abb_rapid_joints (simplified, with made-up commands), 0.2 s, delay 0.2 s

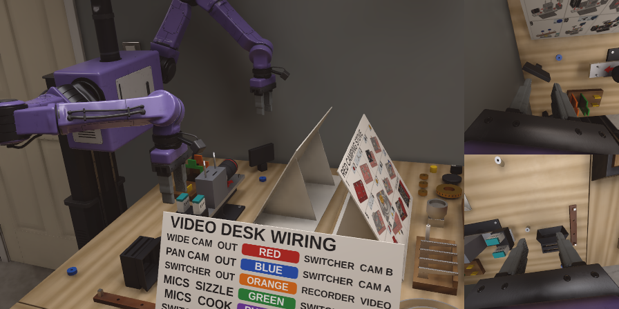R joints 135 76 47 118 66 105 4, 431 -341 251, 0 -1 -100, 1 -100 1, 54. L joints 164 21 -7 118 140 53 -25, 430 339 252, 0 0 -100, -29 -96 0, 39. Torso joints 809. Base. Camera 986 -1230 755, -38 85 -37, 92 38 -8
T_ROB_R: MoveAbsJ [135.5,75.7,46.6,117.9,66.4,104.8,4.2], v10, fine, tool0;
T_ROB_R: g_MoveTo 54.2;
T_ROB_L: MoveAbsJ [164.2,21.1,-6.7,118.3,140.1,53.0,-25.0], v10, fine, tool0;
T_ROB_L: g_MoveTo 39.0;
Set_torso [809.2];
Set_base [0.0,0.0,0.0];

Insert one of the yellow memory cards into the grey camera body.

T_ROB_R: MoveAbsJ [136.3,76.8,46.5,118.9,65.6,105.6,4.1], v200, fine, tool0;
T_ROB_L: MoveAbsJ [165.3,21.0,-7.1,119.4,140.0,52.7,-24.8], v200, fine, tool0;
Set_base [-51.3,0.0,0.0];
